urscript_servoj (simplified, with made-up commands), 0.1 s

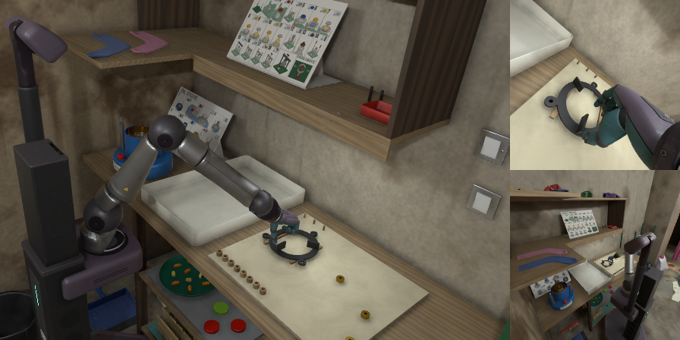R joints 46 34 7 94 59 28 -88, 563 -289 86, 14 0 -99, 99 -1 14, 37, tips 15 11 124, 15 82 126, 6 44 74, -10 40 66, -22 39 59. Torso joints 564. Base. Camera -425 -1140 1008, 62 64 -46, 75 -66 9
servoj([0.7948, 0.5923, 0.1291, 1.6447, 1.0221, 0.4800, -1.5346])
rq_move(158)
set_thumb([0.015, 0.011, 0.124])
set_index([0.015, 0.082, 0.126])
set_middle([0.006, 0.044, 0.074])
set_ring([-0.010, 0.040, 0.066])
set_little([-0.022, 0.039, 0.059])
set_torso([0.564])
set_base([0.000, 0.000, 0.0000])

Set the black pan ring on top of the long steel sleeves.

servoj([0.7949, 0.5913, 0.1319, 1.6491, 1.0249, 0.4758, -1.5376])
set_little([-0.021, 0.039, 0.059])
